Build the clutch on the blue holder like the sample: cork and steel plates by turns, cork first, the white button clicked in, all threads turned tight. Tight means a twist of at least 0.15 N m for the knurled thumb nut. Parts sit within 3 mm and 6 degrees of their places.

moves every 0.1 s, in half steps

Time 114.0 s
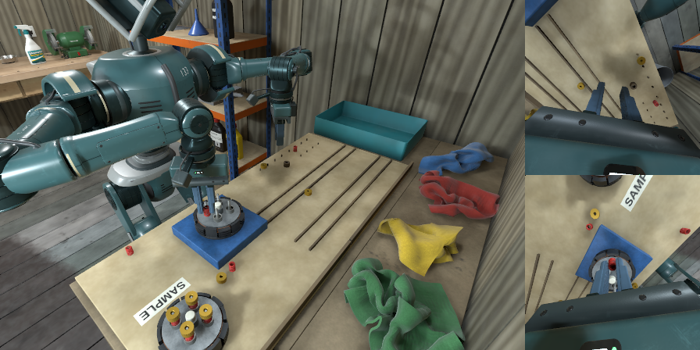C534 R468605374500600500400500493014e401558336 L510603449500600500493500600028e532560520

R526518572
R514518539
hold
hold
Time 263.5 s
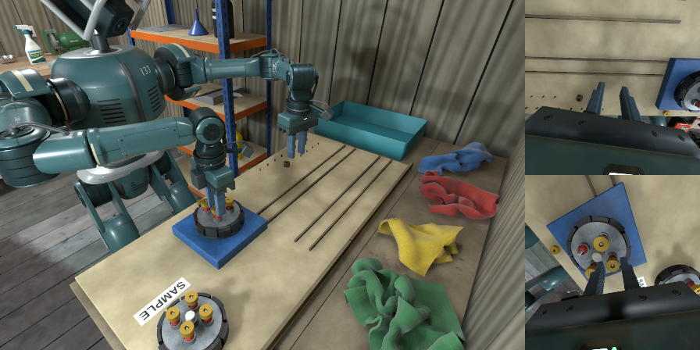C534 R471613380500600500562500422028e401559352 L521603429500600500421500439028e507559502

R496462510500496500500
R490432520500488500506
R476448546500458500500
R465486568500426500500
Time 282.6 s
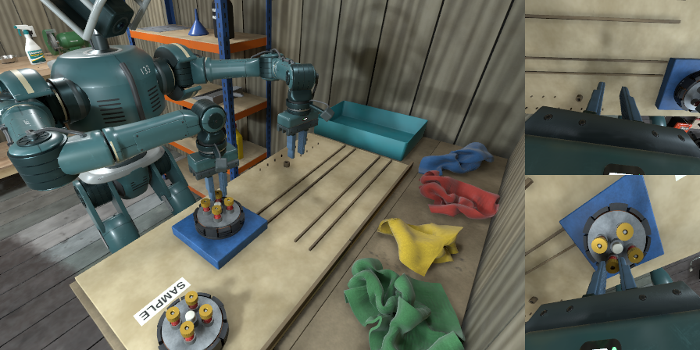C534 R469614395500600500412501453022e406563355 L521603429500600500421500439028e507559502

R500500500500626500500
R500500500499626502500
R502500501499626502500
R502500501499626502500
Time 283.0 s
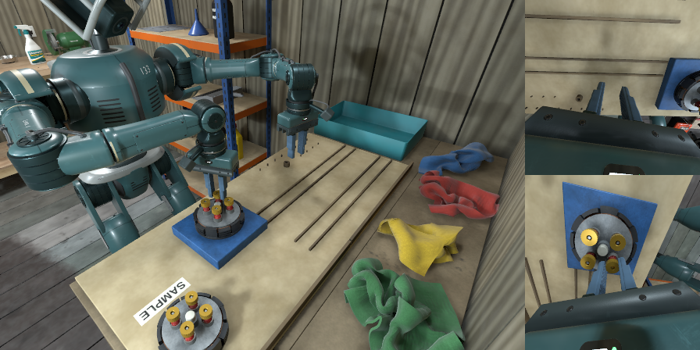C534 R469614395500600500408500540022e406563355 L521603429500600500421500439028e507559502

R502500501500626500500
R502500501500626500500
R502500501500626500500
R502500501500626500500e502492501 Le500502500
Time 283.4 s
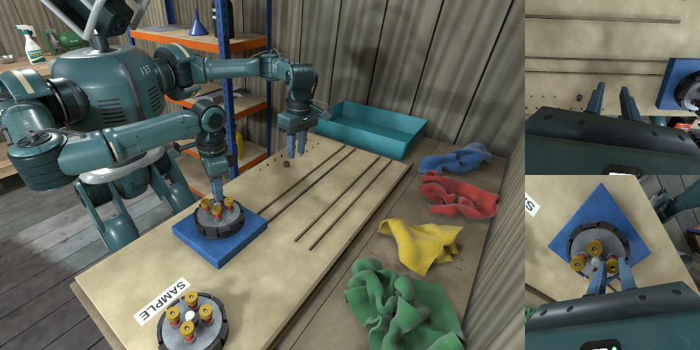C534 R469614395500600500474500596022e405563355 L521603429500600500421500439028e507559502

R503498499500626500500
R503498499500626500500
R503498499499626502500
R503498499499628502500
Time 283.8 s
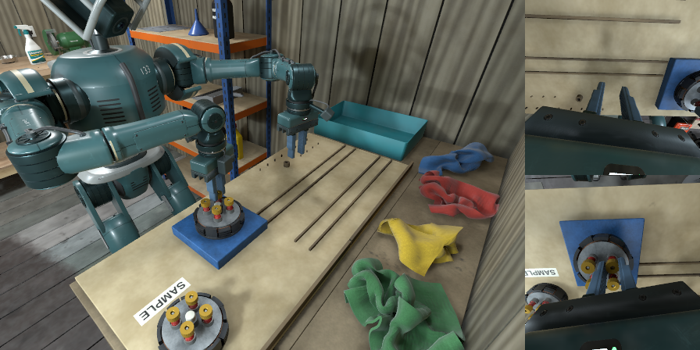C534 R469614395500600501558499581022e405562355 L521603429500600500421500439028e507559502

R503498499497628501500
R503498499497626501500
R501498498497626501500
R501498498500626500500
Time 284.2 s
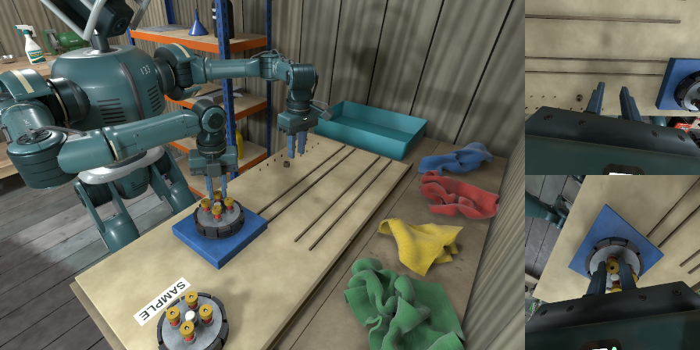C534 R469614395500600500599500516022e406562356 L521603429500600500421500439028e507559502

R501498498499628502500
R501498498499618502500
R501498498499576502500
R501498498500532500500
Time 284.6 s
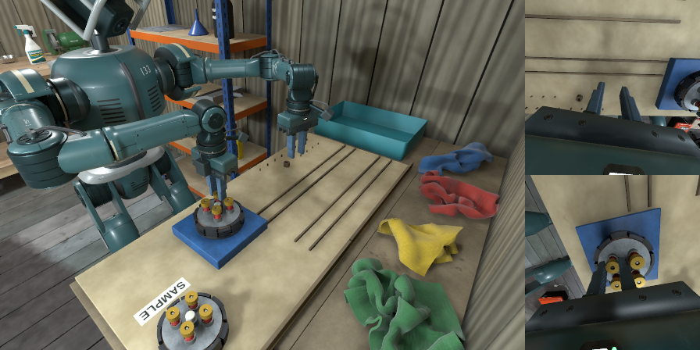C534 R470614395500600500575500434022e406562356 L521603429500600500421500439028e507559502

hold
hold
R501498498500450500510
R501498498500400500506
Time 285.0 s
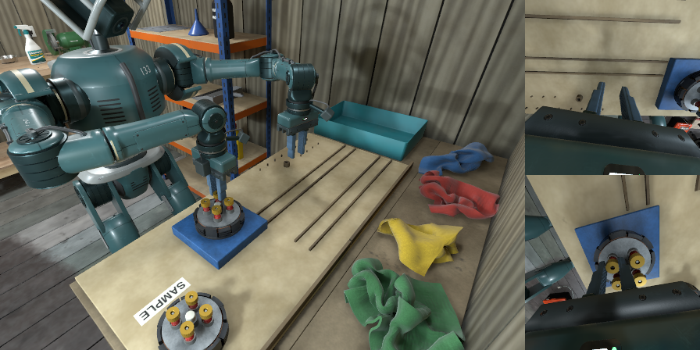C534 R470614395500600500580500440022e406562356 L521603429500600500421500439028e507559502

R500498500500374500500
R499500502500372500500
R499500502500372500500
R500502500500374500500
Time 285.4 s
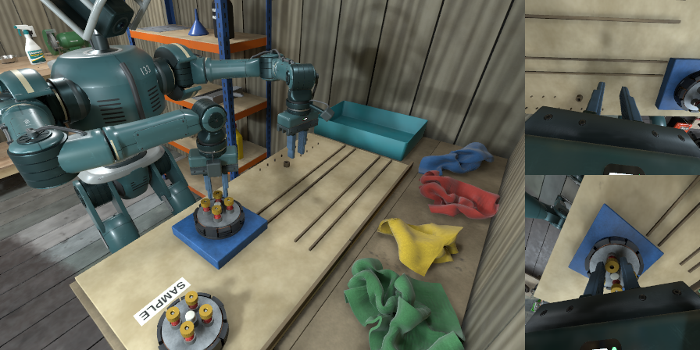C534 R470613395500600500597500526028e406562356 L521603429500600500421500439028e507559502

R500502500500374500500
R500500500502374501500
R500500500502374501500
R500500500501374498500
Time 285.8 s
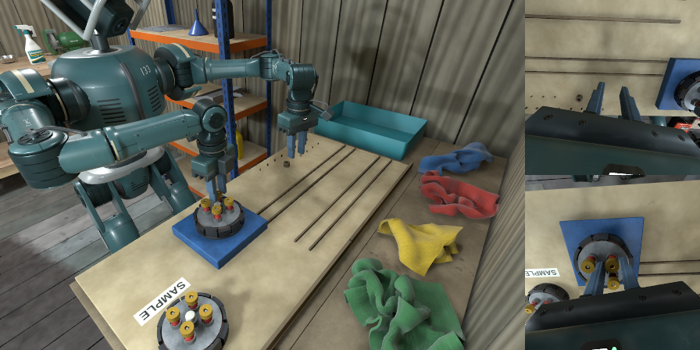C534 R470614395500600500541500591028e406562356 L521603429500600500421500439028e507559502

R500500500501374498500
R500500500500374500500
R500500500500374500500
R500500500500374500500
